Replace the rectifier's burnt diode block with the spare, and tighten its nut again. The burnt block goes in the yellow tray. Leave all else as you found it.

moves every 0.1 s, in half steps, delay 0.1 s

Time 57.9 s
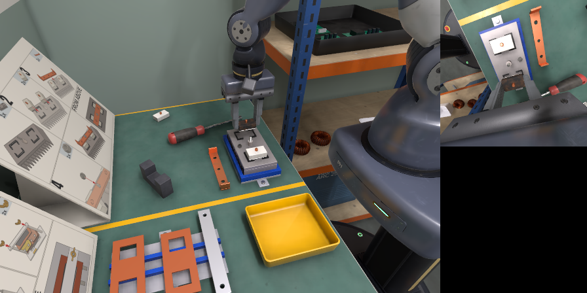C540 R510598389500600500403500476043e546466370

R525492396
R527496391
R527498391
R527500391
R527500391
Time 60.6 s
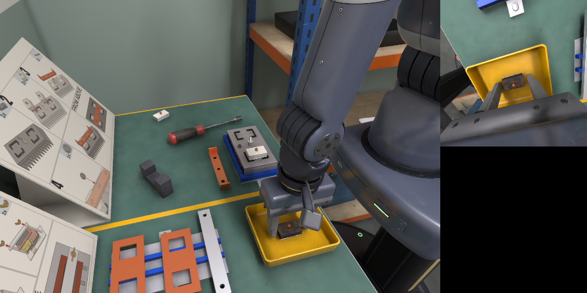C540 R525614325500600500403500476056e536472330

R490412514500494500504
R472430539500490500500
R452460565500490500500
R437484582499488498500
R433496588500488500500
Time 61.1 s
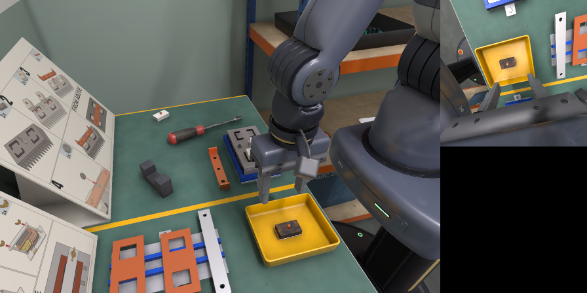C540 R519597334500600500405500470060e552462343

R432500592500488500500
R432500592501488502500
R432502592503488501500
R432502592502488499500
R432502592500488500500
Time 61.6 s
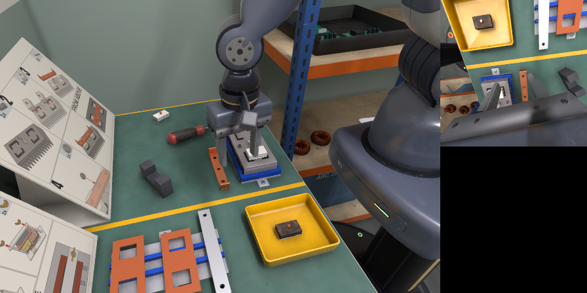C540 R501596357500600499408500460060e544465354

R432502592501488502500
R432502592503488501500
R434502591503488501500
R434500590501488502500
R434500590501488502500
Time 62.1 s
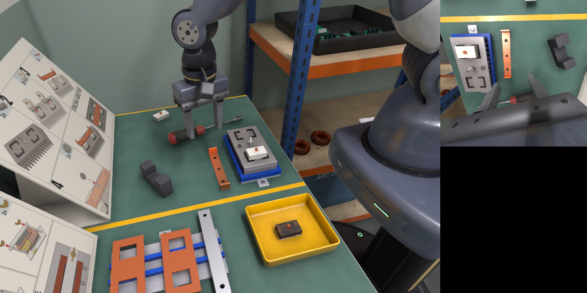C540 R483596382500600500413500450060e534472367

R434500590500488500500
R434500590502488499500
R434500590503488501500
R435500589501488502500
R435500589501488502500
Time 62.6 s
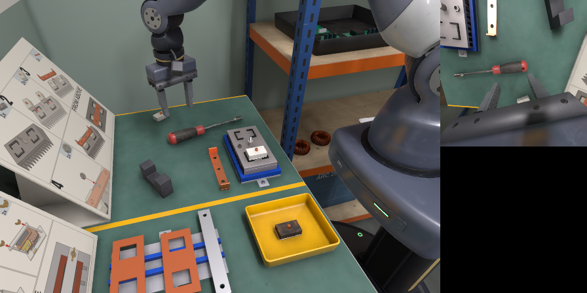C540 R465596407501600500420500440060e524484379

R437504586501488502500
R445522574501488502500
R456542558501490502500
R476548533501492502500
R494540511503494501500
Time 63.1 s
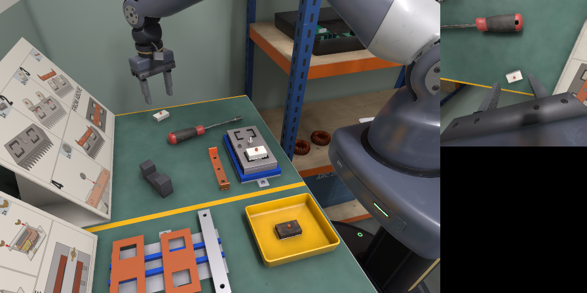C540 R449603429500600499427500431060e513507392

R500522500
hold
hold
hold
R502498499
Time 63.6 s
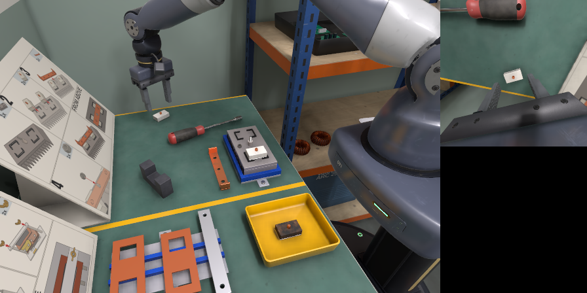C540 R448607430500600500429500430060e512508392

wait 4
R504496499
hold
hold
hold
R501514502
R501530504
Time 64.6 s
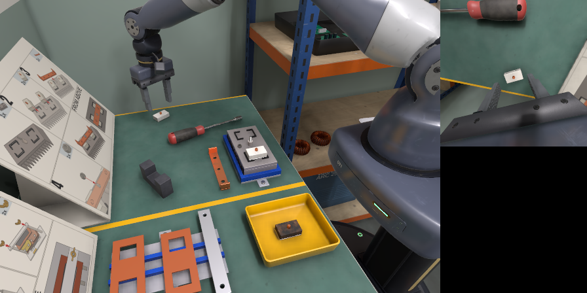C540 R449607430500600500429500430060e512508392

R501538504
R501538502
R502530499
R502516499
R502506499
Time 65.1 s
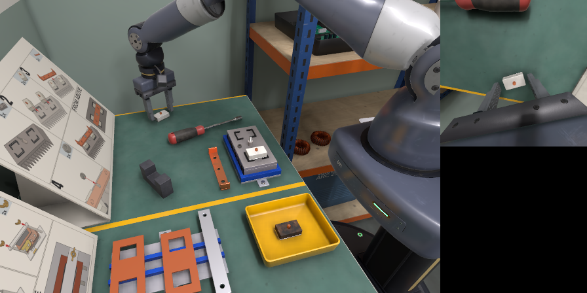C540 R448616431500600500429500430060e510513394

hold
hold
R502498499500500500460
R502498499500500500460
R502498499500500500460
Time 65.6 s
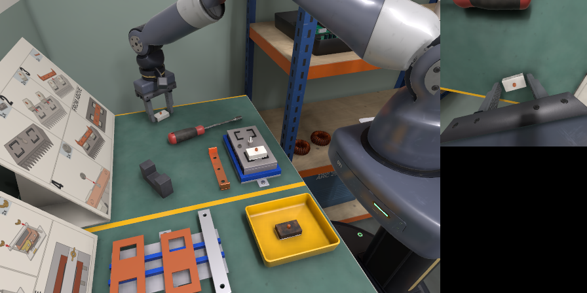C540 R448617431500600500429500430053e510514394

R502498499500500500460
R502498499500500500490
R502498499500500500490
R502498499500500500490
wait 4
R502484499
R502464499
